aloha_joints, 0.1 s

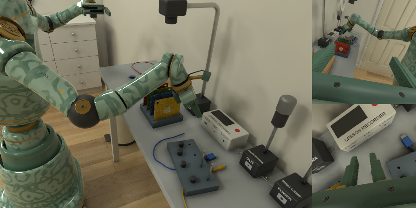R joints 58 45 -30 81 70 -98 -118, 652 -436 110, 50 -14 -86, -32 -95 -3, 24. L joints 34 61 -7 115 -59 75 -74, 429 206 328, 7 -100 -7, -100 -7 7, 110. Torso joints 270. Base. Camera 258 -960 558, 33 76 -55, 92 -38 4
[0.589, 1.064, -0.115, 2.011, -1.034, 1.312, -1.289, 1.00, 1.012, 0.781, -0.516, 1.408, 1.220, -1.708, -2.062, 0.22, 0.270, 0.000, 0.000, 0.000]

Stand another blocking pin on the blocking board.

[0.589, 1.065, -0.115, 2.012, -1.034, 1.312, -1.288, 1.00, 0.968, 0.879, -0.474, 1.433, 1.270, -1.723, -2.023, 0.22, 0.270, 0.000, 0.000, 0.000]
